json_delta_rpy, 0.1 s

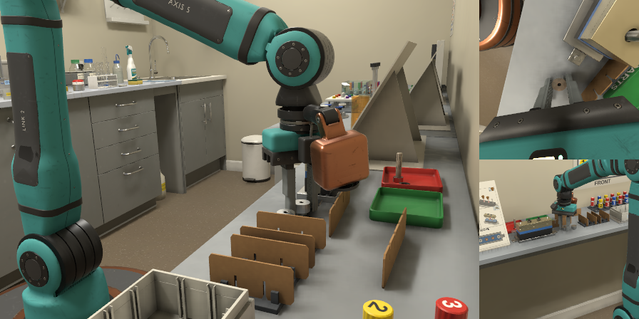R 558 224 17, 0 0 -100, 44 90 0, 26. Camera 952 -253 244, -73 65 -24, 67 74 -4

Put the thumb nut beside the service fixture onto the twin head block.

{"arm": {"position": {"x": 0.2, "y": -0.1, "z": 1.4}, "grip": 0.19}}
